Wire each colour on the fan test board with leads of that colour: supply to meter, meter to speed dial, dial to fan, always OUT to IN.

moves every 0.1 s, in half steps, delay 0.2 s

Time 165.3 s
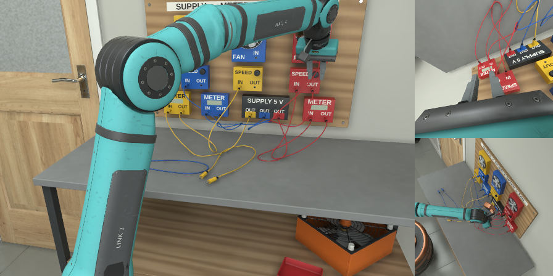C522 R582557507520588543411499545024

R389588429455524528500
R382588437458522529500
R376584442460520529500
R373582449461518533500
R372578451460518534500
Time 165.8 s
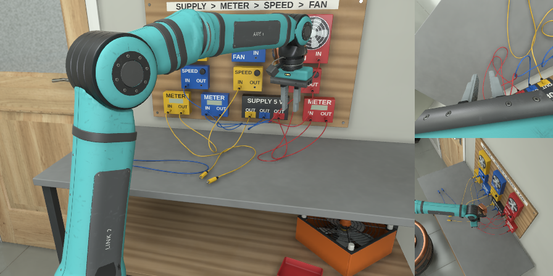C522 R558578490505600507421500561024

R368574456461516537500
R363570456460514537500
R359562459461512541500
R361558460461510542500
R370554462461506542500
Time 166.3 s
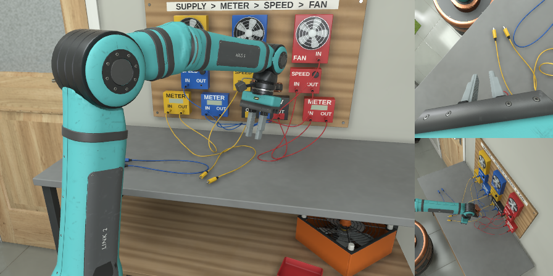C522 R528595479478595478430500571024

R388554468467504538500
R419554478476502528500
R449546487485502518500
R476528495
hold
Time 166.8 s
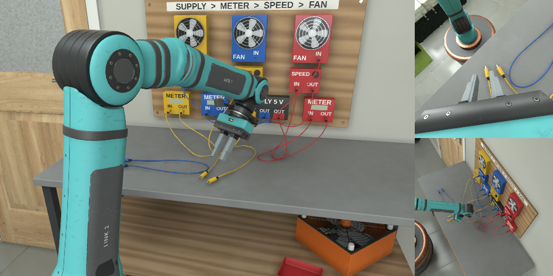C522 R504608472454578457432500574024

R497500499
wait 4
R501498497
hold
hold
hold
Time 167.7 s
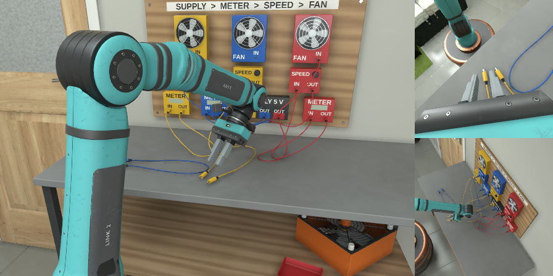C522 R502610472452576456433500574024

R496512493
R494526490
R490540488500498500500
R492544491
R493542493
R498536497
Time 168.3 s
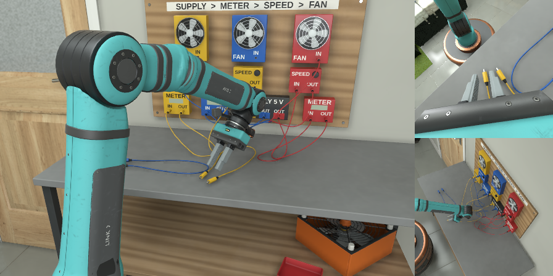C522 R501615471452576456433500574024

R498528497
R499518498
R499508498
hold
hold
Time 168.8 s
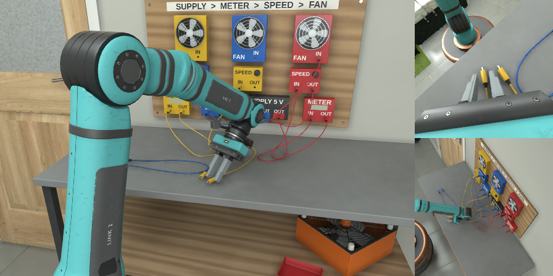C522 R501623470452576456432500573024

R500498500500500500476
hold
hold
R499498498
hold
hold
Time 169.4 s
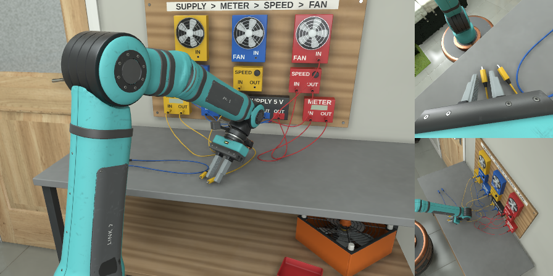C522 R501623470452575455432500573024

hold
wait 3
R503472505500504500500
R507444515500510500500
R507420531500528500500
R505414544501544502500
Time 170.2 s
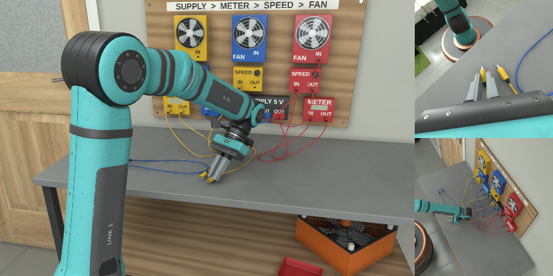C522 R501621471451575456433500574011

R505418555501558502500
R505428559501564502500
R506440562500566500500
R509446563500568500500
R511450566500568500500
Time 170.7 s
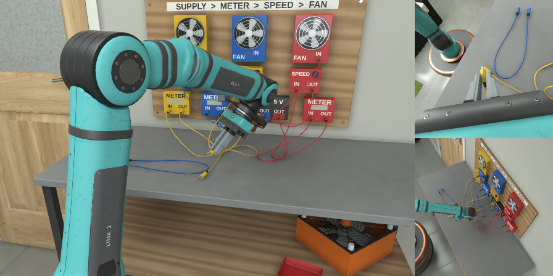C522 R503603482438576478466500594011

R514452565502568501500
R518454566502566501500
R522454567500566500500
R527456568500568500500
R529458569500568500500
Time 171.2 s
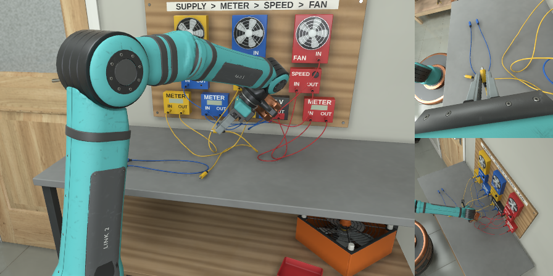C522 R506592497435575512518500598011

R533460568502568500500
R536460569502568500500
R540462568502568499500
R542464567502568499500
R545468567499568498500
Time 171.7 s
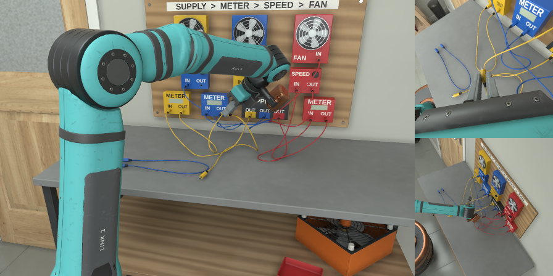C522 R514583513450575543566501575011

R548470566499568498500
R550472565500566497500
R554474565501566499500
R557478567501568498500
R559480572501568498500
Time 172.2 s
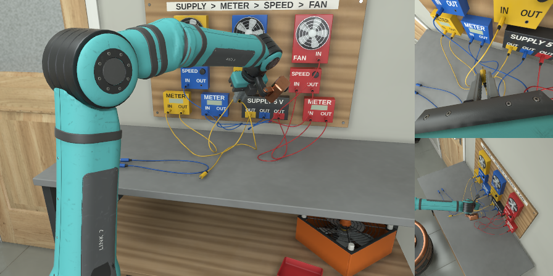C522 R525576528478575562595501532011

R559486581501562498500
R554492587501552498500
R544502583500536498500
R528504567500522498500
R514502538
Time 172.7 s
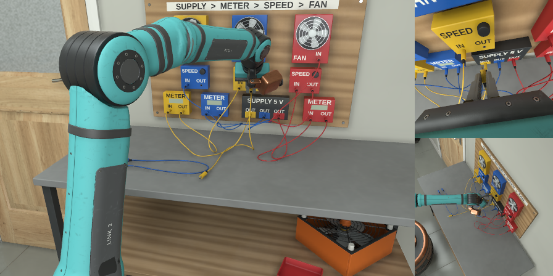C522 R538574546509576565599501484011

R505500516
hold
hold
hold
R500498506
R501498514
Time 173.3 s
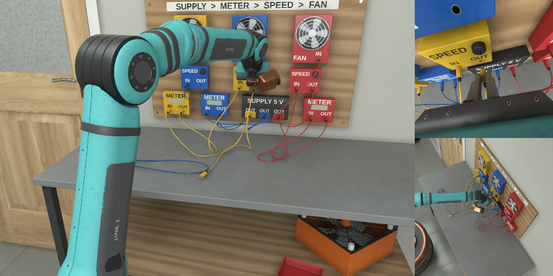C522 R541575553514575564598500478011

R503498518
R503498516
R503496516
R503496516
R503496520
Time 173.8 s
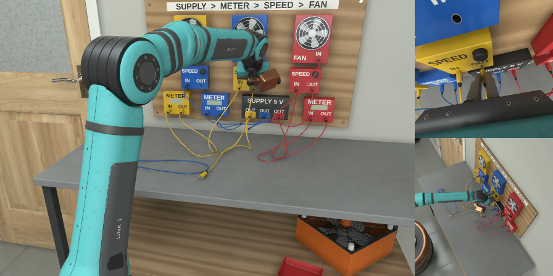C522 R542575557514576564598500478011

R505498522502500498500
R503500520
hold
hold
R500500502
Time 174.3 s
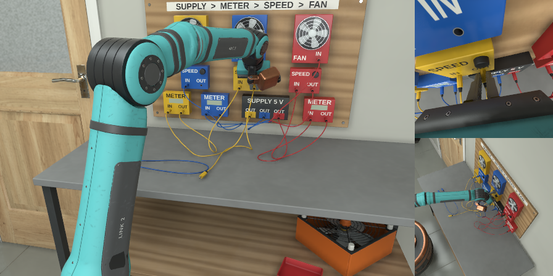C522 R542574559514576563598500478011

R498500496
R498500494
hold
R496498496
hold
hold
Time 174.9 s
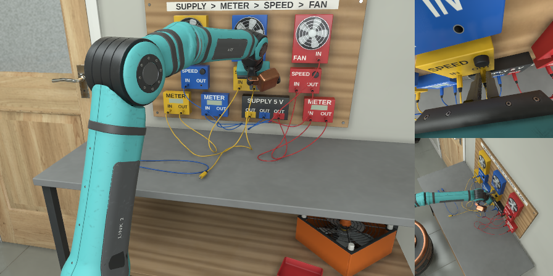C522 R542575559515575565597500478011

R498496498500500500500
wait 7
R498498498500500500510
R498498498500500500504
R498492494
R495472474500498500500
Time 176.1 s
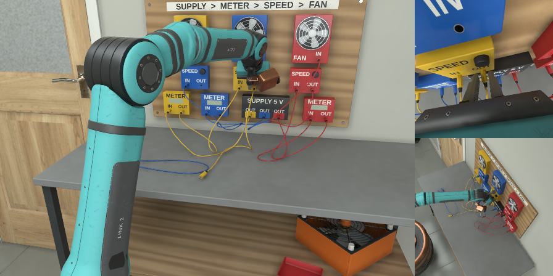C522 R542575559515575564597500477021

R486450451498494500500
R469438431494480502500
R454444426488462501500
R442468431482444500500
R437488439478434499509
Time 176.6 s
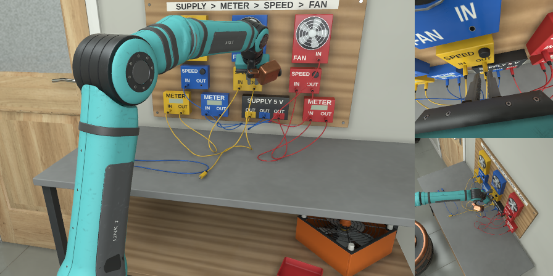C522 R539567550510576564599500484015

R435504446476428498500
R435510451474426494500
R437512452475424491500
R437514454477424491500
R440516456479426488500
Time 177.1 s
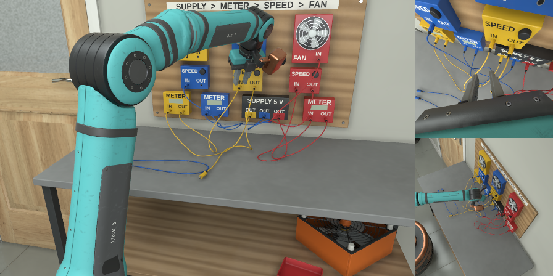C522 R525565537483587547593499536024

R441518457481426485500
R442518459483426482500
R444518459485426482500
R447518462488426480500
R448520464489426478500
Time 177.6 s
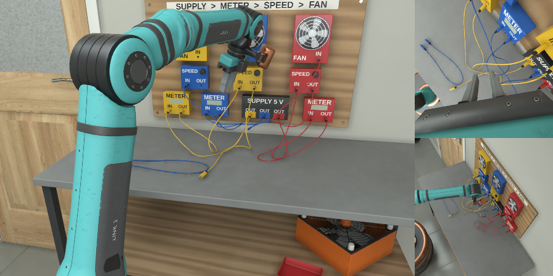C522 R512569528474595520557499582024

R448520467493426477500
R449520470495428477500
R449520472500428477500
R451520476501428476500
R452522476504428476500
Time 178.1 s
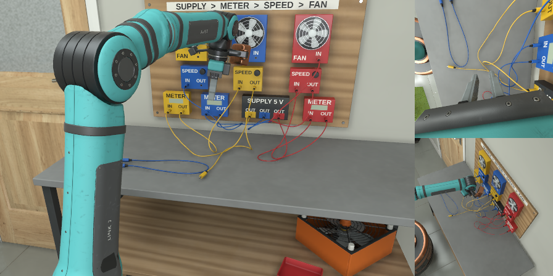C522 R500574521486599501502499600024

R452522479508428477500
R451522482511426478500
R451520484513426481500
R449522487515428481500
R449522488516428485500
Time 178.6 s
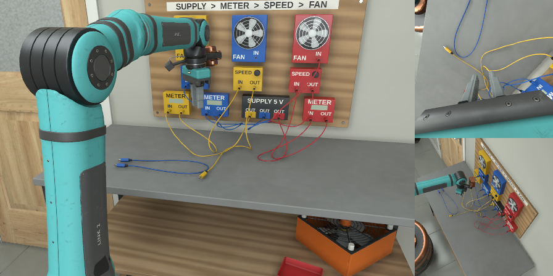C522 R489580516504600503447500585024

R446522490519428486500
R445522491519426489500
R445522491522428489500
R443522491524428492500
R442522491524428496500
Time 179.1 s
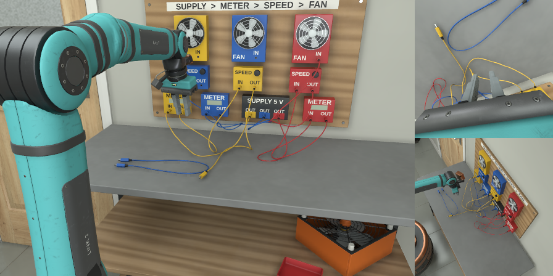C522 R477586514509597521409500541024

R440522494523426499500
R438522495524426502500
R437522494523426505500
R437522491522426509500
R437522492522426510500
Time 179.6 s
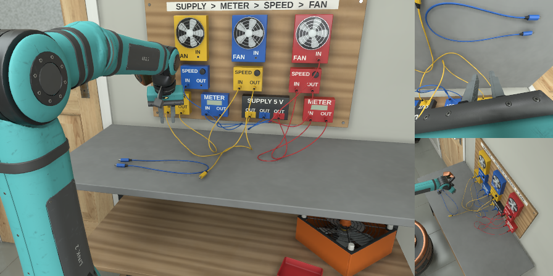C522 R463591513494591540401501484024

R435522491521428513500
R435522488519428514500
R433524487517426518500
R435526487514426520500
R435526487511426522500
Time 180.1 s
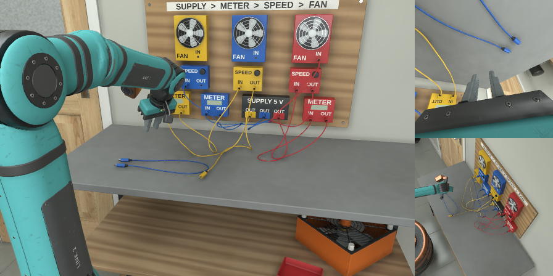C522 R448597511463583542426501433024

R437528485511426522500
R440532483507428522500
R446534483505436522500
R457538485502448518500
R469538489500462513500
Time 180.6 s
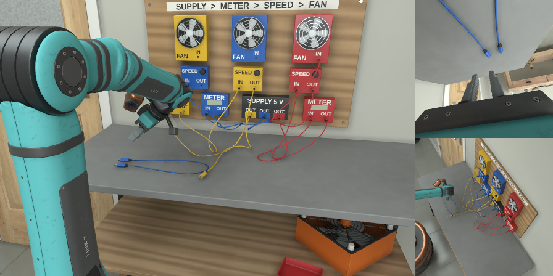C522 R434604508432571519474501403024

R484526493
R494510496
hold
hold
hold
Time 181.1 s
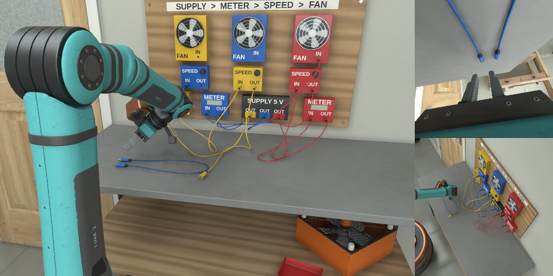C522 R429611507425566504495500400024

hold
hold
hold
R501498498
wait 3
R491516498500498500500
R483536499500496500500
R483552499
R489552499502498501500
R496540499
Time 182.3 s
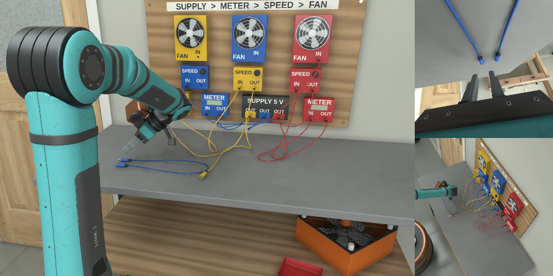C522 R428614507425566503496500400024

R499526498
R501512498
R501504498
hold
R499498498500500500476
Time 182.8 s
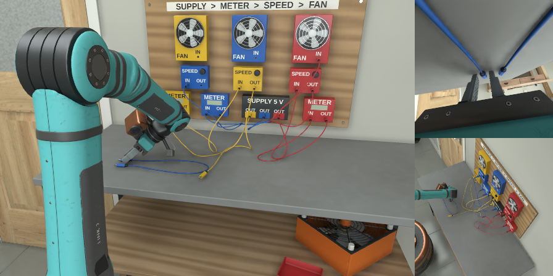C522 R426623507424565503497501400024

hold
hold
hold
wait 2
R508470500500502500500
R519442503500508500500
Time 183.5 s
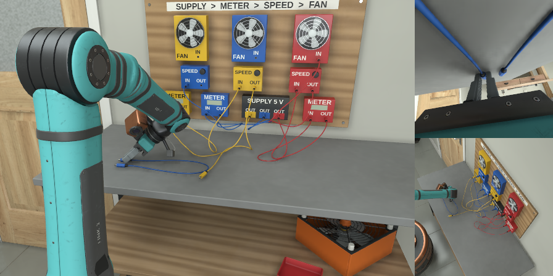C522 R426623507424565503497501400012

R540414509500520500500
R558404518500532500500
R576400532500546500500
R588402538500558500500
R594408543502566499500
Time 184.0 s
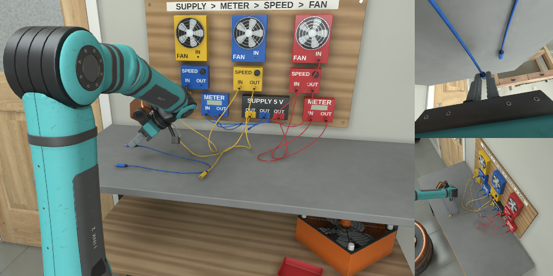C522 R434608510426565513483500401012

R595414546503568501500
R595420549503568500500
R592424551503568500500
R589426553501568498500
R587430553501570498500
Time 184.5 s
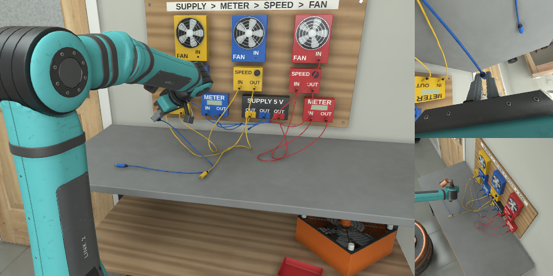C522 R456588520441565547437500422012

R584436558503570499500
R579444561503570499500
R572456567502568499500
R564466573502568498500
R556480580502566500500
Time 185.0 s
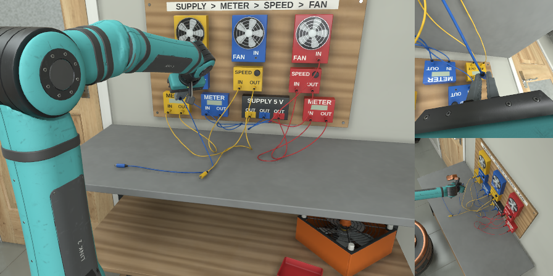C522 R475574533473566571406500465012

R547490586502562500500
R539502596502554500500
R532510601501544498500
R521514592501528497500
R516512571501514497500
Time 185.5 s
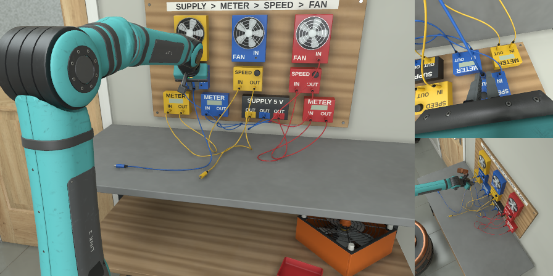C522 R487571553508566575401499512012

R507506541502506499500
hold
R501498502
hold
hold
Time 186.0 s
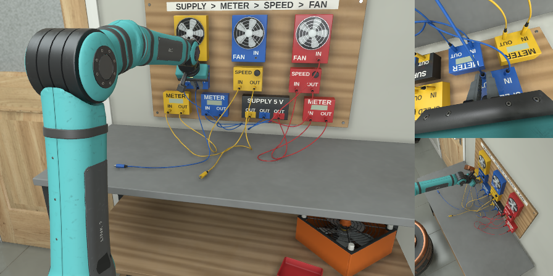C522 R490574565516565574402500522012

R504500503
R505500506
R505500511
R504498509
R503496510
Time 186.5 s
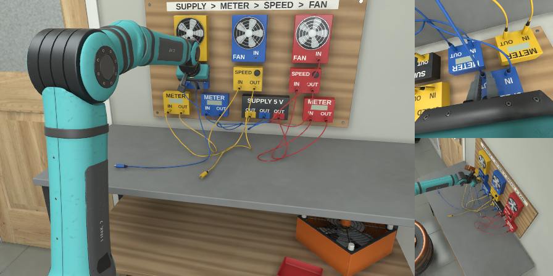C522 R490574566516565574402500522012

R503496510
R503498514
R504498518
R505498520
R506498522
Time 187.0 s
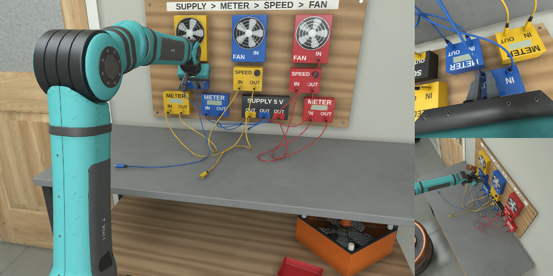C522 R491574569516565574402500522012

hold
R503498512
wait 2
R501498502
R500498496
R499498494
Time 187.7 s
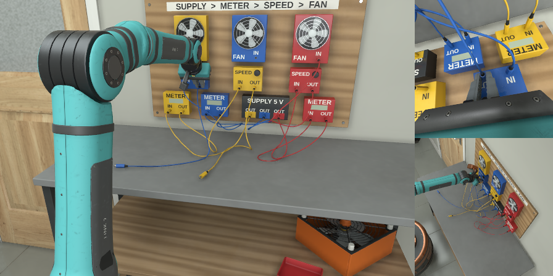C522 R491574571516566573402500522012

hold
hold
R500498496498500501510
R500498496498500501504
R499494494
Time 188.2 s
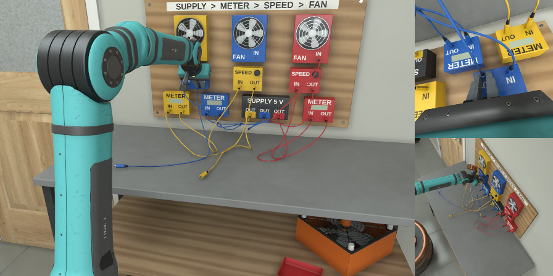C522 R491574571516565574402500522012

R495478476
R489460454500498500500
R479448426502492499500
R467450409500484500500
R449472400500468500500
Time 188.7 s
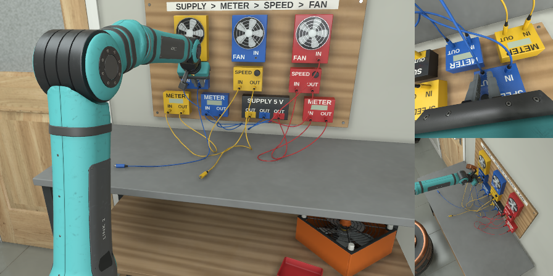C522 R490572567516566574402500521016

R435502400500452500508
R425528404500440500500
R422540408500434500500
R419546414498432500500
R416550415498432502500
